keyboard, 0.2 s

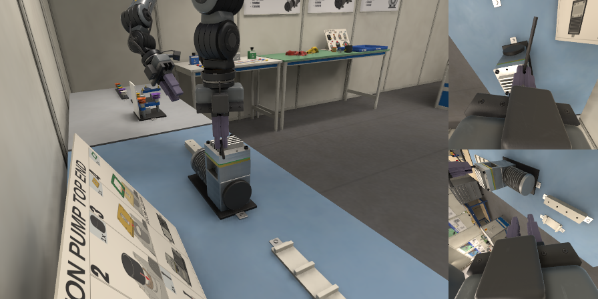R -158 207 880, 53 70 -47, -53 71 47, 20. L -15 242 573, 0 100 0, -100 0 -6, 4. Base. Camera 434, -1 42 91, 100 3 0

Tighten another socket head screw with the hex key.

L> r7 q2 x4
